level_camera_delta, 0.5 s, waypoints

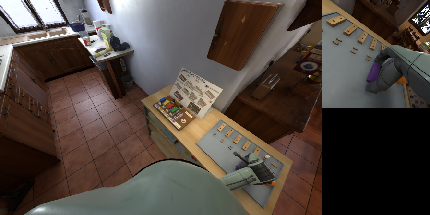R 526 760 173, 0 100 0, 86 0 51, 87, tips 20 3 149, 31 109 150, 8 110 150, -13 48 80. Base. Camera 1614, 0 76 65, 100 0 0

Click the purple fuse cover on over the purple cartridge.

R500500500500500500488t500508500i500492500m500501500r500500499 B500500500
